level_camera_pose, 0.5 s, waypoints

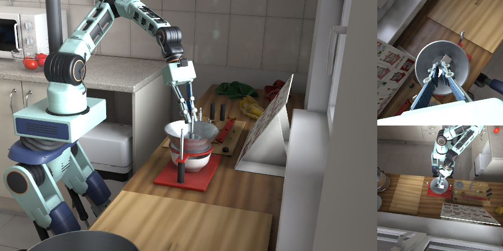R 20 469 1366, 28 88 -39, -82 1 -58, 11. Base. Camera 663, 1 34 94, 100 -3 0
R505617592528588461418501442011 B500500500

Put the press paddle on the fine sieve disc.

R505622592528588462418501442007
